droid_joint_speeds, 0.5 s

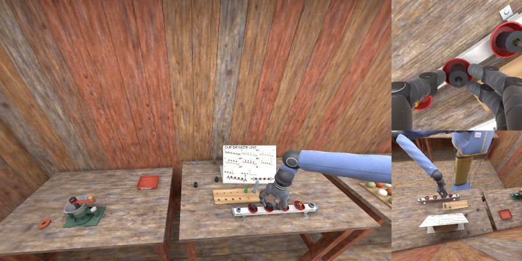R joints 90 84 -116 119 -66 -14 80, 494 -574 100, 3 -1 -100, 75 66 1, 34, tips 0 -29 177, 15 27 178, -15 27 178. Torso joints 894. Base. Camera 142 -32 886, 85 -20 -50, -23 -97 -1

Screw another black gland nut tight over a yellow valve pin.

[-0.08, 0.01, 0.09, -0.04, 0.00, 0.06, -1.80, 0.78, 0.000, 0.000, 0.000, 0.000, 0.000, 0.000, 0.000, 0.000, 0.000, 0.000, 0.000, 0.000, 0.000]
